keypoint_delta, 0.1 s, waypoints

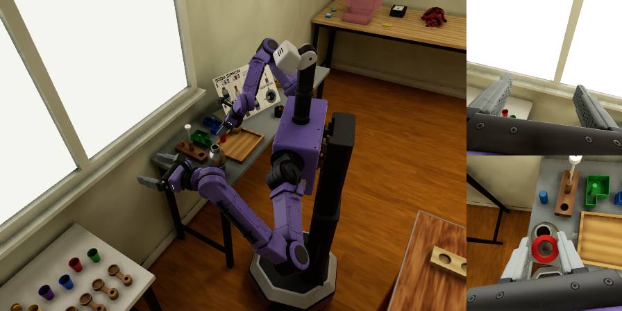R -101 961 1213, -55 82 16, 26 -1 97, 40. L -284 711 725, -91 7 40, 40 2 92, 94. Base. Camera 1253, -3 68 73, 100 5 0

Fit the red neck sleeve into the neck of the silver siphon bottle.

R506508495502500506496502487 L500499500500501501500500501 B500500500
